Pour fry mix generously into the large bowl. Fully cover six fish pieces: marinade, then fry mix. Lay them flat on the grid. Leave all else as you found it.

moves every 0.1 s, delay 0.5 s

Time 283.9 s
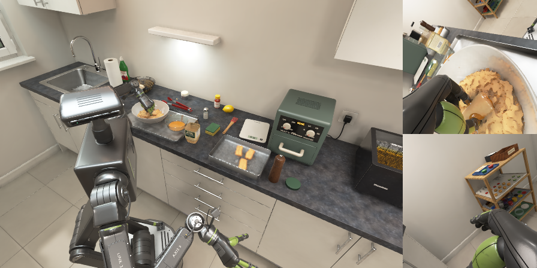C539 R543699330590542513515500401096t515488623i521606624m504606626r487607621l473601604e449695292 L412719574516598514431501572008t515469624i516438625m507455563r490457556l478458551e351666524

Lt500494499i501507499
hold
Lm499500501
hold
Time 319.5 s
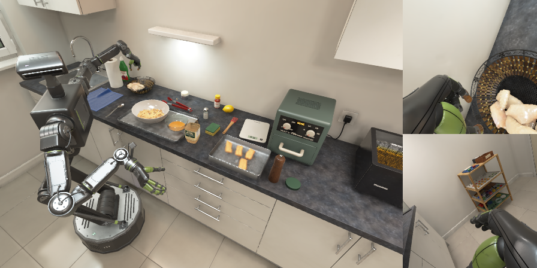C539 R457699412590543512513500401096t515488623i521606624m504606626r487607621l473601604e361695376 L365682687472595512416482449027t515483625i515424625m506456574r490460566l478461560e302654627

hold
hold
hold
hold
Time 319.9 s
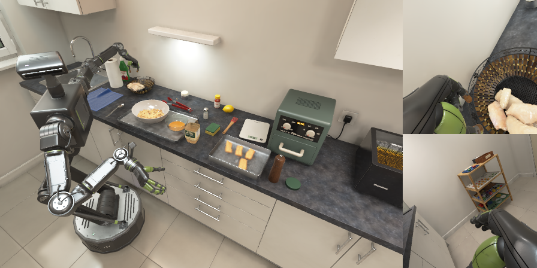C539 R457699412590542512513500401096t515488623i521606624m504606626r487607621l473601604e361695376 L360690696488599493414486452027t515483625i515424625m506456574r490460566l478461560e305654627

L499498499
hold
L499498498
hold
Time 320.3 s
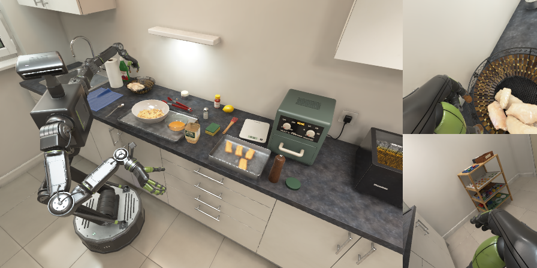C539 R457699412590543512513500401096t515488623i521606624m504606626r487607621l473601604e361695376 L360690696488599493413486452027t515483625i515424625m506456574r490460566l478461560e305654627

hold
hold
hold
hold
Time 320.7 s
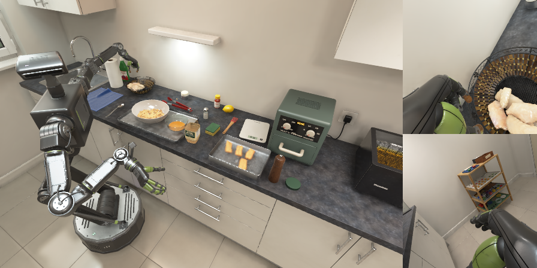C539 R457699412590542512513500401096t515488623i521606624m504606626r487607621l473601604e361695376 L359690696488599493414486452027t515483625i515424625m506456574r490460566l478461560e305654627

hold
hold
hold
hold
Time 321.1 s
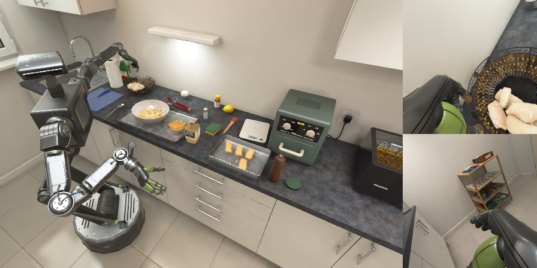C539 R457699412590542512513500401096t515488623i521606624m504606626r487607621l473601604e361695376 L359690696488599493414486452027t515483625i515424625m506456574r490460566l478461560e305654627

hold
hold
hold
hold
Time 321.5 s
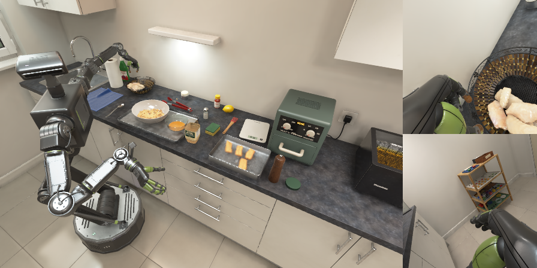C539 R457699412590542512513500401096t515488623i521606624m504606626r487607621l473601604e361695376 L359690696488599493414486452027t515483625i515424625m506456574r490460566l478461560e305654627

hold
hold
hold
hold
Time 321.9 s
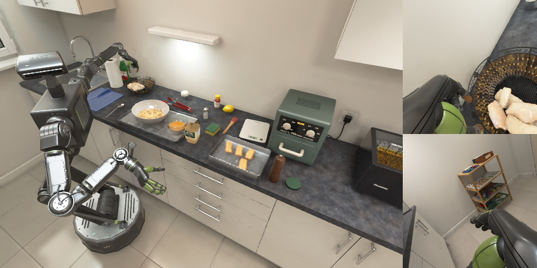C539 R457699412590542512513500401096t515488623i521606624m504606626r487607621l473601604e361695376 L359690696488599493414486452027t515483625i515424625m506456574r490460566l478461560e305654627

hold
hold
hold
hold
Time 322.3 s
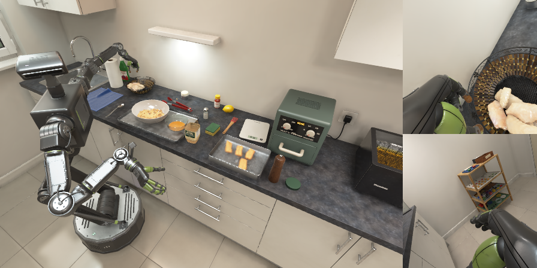C539 R457699412590542512513500401096t515488623i521606624m504606626r487607621l473601604e361695376 L359690696488599493414486452027t515483625i515424625m506456574r490460566l478461560e305654627

hold
hold
hold
hold
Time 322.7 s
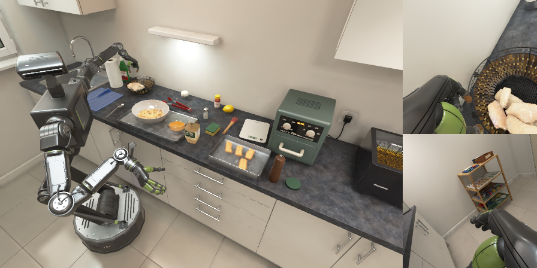C539 R457699412590542512513500401096t515488623i521606624m504606626r487607621l473601604e361695376 L359690696488599493414486452027t515483625i515424625m506456574r490460566l478461560e305654627

hold
hold
hold
hold
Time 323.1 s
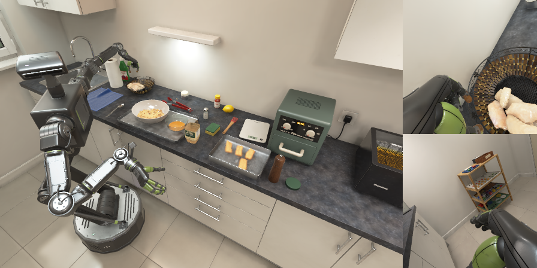C539 R457699412590542512513500401096t515488623i521606624m504606626r487607621l473601604e361695376 L359690696488599493414486452027t515483625i515424625m506456574r490460566l478461560e305654627

hold
hold
hold
hold
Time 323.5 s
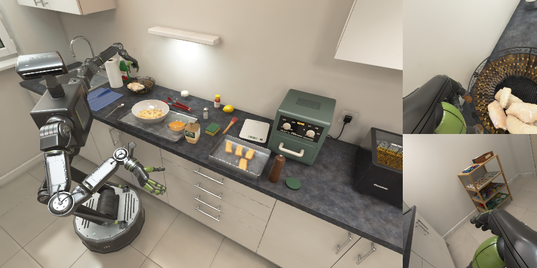C539 R457699412590542512513500401096t515488623i521606624m504606626r487607621l473601604e361695376 L359690696488599493414486452027t515483625i515424625m506456574r490460566l478461560e305654627

hold
hold
hold
hold
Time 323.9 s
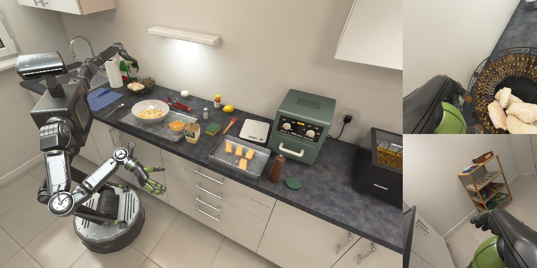C539 R457699412590542512513500401096t515488623i521606624m504606626r487607621l473601604e361695376 L359690696488599493414486452027t515483625i515424625m506456574r490460566l478461560e305654627

hold
L499501491500510501500t500497499i500502500
L498505484500520503500t501492499i501506500m500500498r500500499l501500498
L497507479500526505500t500498500i500501500m500500501r499500500l501500500
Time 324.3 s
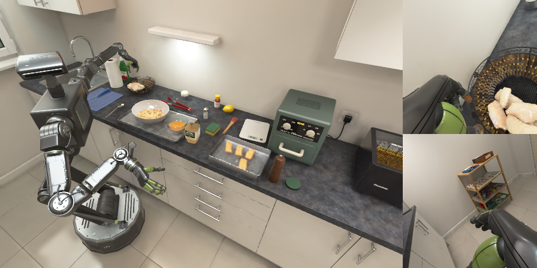C539 R457699412590542512513500401096t515488623i521606624m504606626r487607621l473601604e361695376 L359690696488599493414486452027t515483625i515424625m506456574r490460566l478461560e305654627

L496508476499530505500t500494499i500505499m500500499r500500499l500500499
L496508476499531505500t499503500i499499500m500500501r500500501l500500501
L497508476499531505500t500502500
L497508476499531505500
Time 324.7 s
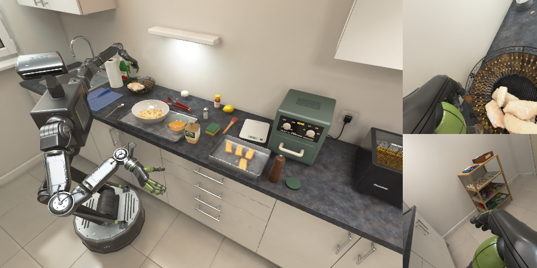C539 R457699412590542512513500401096t515488623i521606624m504606626r487607621l473601604e361695376 L359691693486599494409485461025t515481624i515425625m506456574r490460566l478461560e305654627

L496508476499530505500
L496507478499527505500
L497506481499523504500
L498503488499513502500
